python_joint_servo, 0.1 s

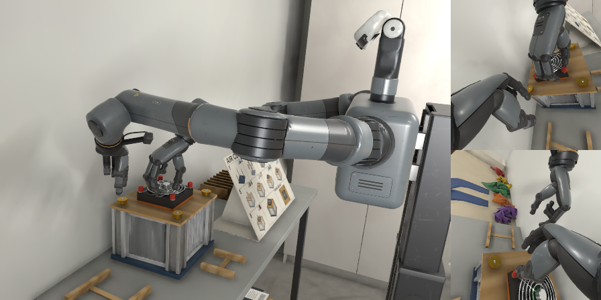R joints 78 16 -66 85 56 -65 37, 565 212 253, 1 0 -100, 66 75 0, 37, tips 17 20 123, 26 74 124, 6 73 125, -13 40 67. L joints 78 78 -74 81 126 -62 -47, 640 319 282, 0 0 -100, -50 87 0, 19, tips 17 -21 124, 26 -71 126, 6 -44 75, -13 -41 66. Torso joints 748. Base. Camera 61 1182 697, 32 -90 -29, -94 -35 6
right.servo_j([1.359, 0.275, -1.155, 1.490, 0.975, -1.130, 0.641])
right.gripper.move(0.037)
right.move_thumb(0.017, 0.020, 0.123)
right.move_index(0.026, 0.074, 0.124)
right.move_middle(0.006, 0.073, 0.125)
right.move_ring(-0.013, 0.040, 0.067)
left.servo_j([1.367, 1.366, -1.288, 1.421, 2.200, -1.079, -0.821])
left.gripper.move(0.019)
left.move_thumb(0.017, -0.021, 0.124)
left.move_index(0.026, -0.071, 0.126)
left.move_middle(0.006, -0.044, 0.075)
left.move_ring(-0.013, -0.041, 0.066)
torso.move(0.748)
base.move(0.000, 0.000, 0.000)

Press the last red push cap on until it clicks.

right.servo_j([1.352, 0.281, -1.135, 1.506, 1.076, -1.100, 0.463])
right.move_index(0.026, 0.073, 0.124)
right.move_middle(0.006, 0.074, 0.125)
right.move_ring(-0.013, 0.040, 0.066)
left.gripper.move(0.020)
left.move_middle(0.006, -0.044, 0.074)
left.move_ring(-0.013, -0.041, 0.067)
